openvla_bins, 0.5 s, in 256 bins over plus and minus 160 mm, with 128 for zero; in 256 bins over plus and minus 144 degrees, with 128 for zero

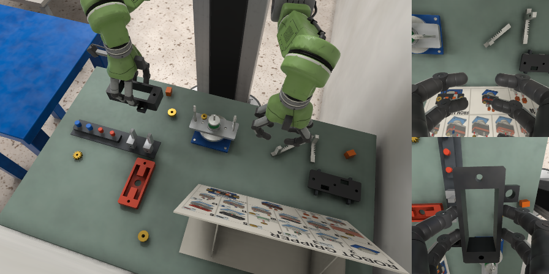R -195 -128 784, 1 48 88, 28 -84 46, 52, tips 19 -34 146, 18 34 146, -18 34 146, -18 -34 146. L 177 -5 702, 1 48 88, 96 25 -15, 32, tips 18 25 131, 18 -23 131, -18 -23 131, -18 23 131. Base. Camera 1603, -1 -48 -88

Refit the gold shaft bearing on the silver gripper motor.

128 128 128 128 128 128 76 128 128 128 128 128 128 128 128 128 128 128 128 91 121 133 128 122 117 60 128 124 127 128 127 128 128 127 128 128 129 128 128 128 128
